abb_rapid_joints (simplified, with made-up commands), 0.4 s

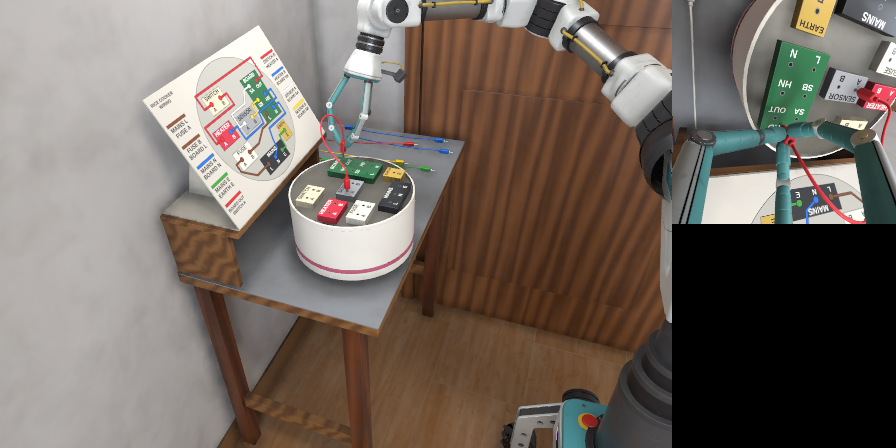R joints 129 52 -106 90 118 -74 -34, 715 -247 953, 18 39 -91, 31 85 42, 4, tips 0 -4 197, 8 5 198, -11 5 198. Torso joints 197. Base. Camera 351 764 1553, 29 -73 -61, -94 -32 -7
MoveAbsJ [128.6,52.1,-106.1,90.0,118.3,-73.5,-34.5], v10, fine, tool0;
g_MoveTo 4.1;
Set_thumb [0.0,-3.9,196.6];
Set_index [8.3,4.7,198.1];
Set_middle [-10.8,5.1,198.3];
Set_torso [196.9];
Set_base [0.0,0.0,0.0];

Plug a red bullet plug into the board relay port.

MoveAbsJ [128.3,50.2,-106.9,89.3,116.7,-74.6,-33.5], v20, fine, tool0;
g_MoveTo 6.4;
Set_thumb [0.0,-1.8,195.7];
Set_index [-14.5,2.3,189.1];
Set_middle [11.5,-0.1,189.3];
Set_base [0.0,-0.1,0.0];
